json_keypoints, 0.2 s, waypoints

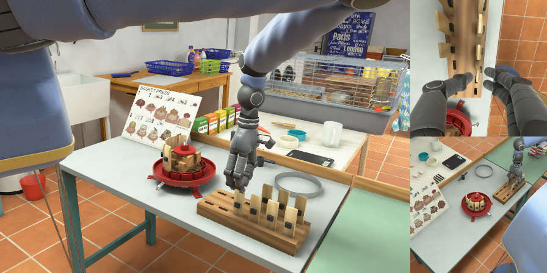R 598 -295 957, -6 -2 -100, -95 -29 6, 22, tips 0 -23 176, 15 21 178, -15 21 178. Base. Camera -21 -906 1415, 58 74 -34, 80 -60 4
{"arm": {"points": [604.5, -291.8, 1076.4, 617.8, -288.6, 955.4, 578.0, -300.8, 957.9], "thumb": [0.0, -23.0, 176.1], "index": [15.2, 21.4, 178.3], "middle": [-15.2, 21.0, 177.8]}, "base": [0.0, 0.0, 0.000]}

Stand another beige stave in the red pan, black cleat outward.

{"arm": {"points": [604.3, -291.3, 1074.2, 617.8, -288.0, 953.2, 577.6, -300.4, 955.7], "thumb": [0.0, -23.1, 176.0], "index": [15.2, 21.5, 178.2], "middle": [-15.2, 21.2, 177.8]}}
